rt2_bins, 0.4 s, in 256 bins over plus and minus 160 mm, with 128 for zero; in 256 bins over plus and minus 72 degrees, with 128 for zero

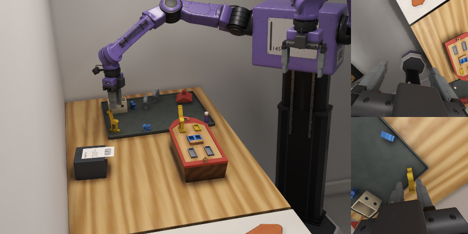R 459 -630 958, -1 1 -100, 99 12 -1, 30. L 586 174 1246, 0 0 -100, 0 -100 0, 94. Base. Camera 1987 565 1739, -79 -47 -41, -49 87 -4

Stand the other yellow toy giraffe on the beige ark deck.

0 128 128 128 128 128 129 174 128 128 128 128 128 128 0 128 128 128
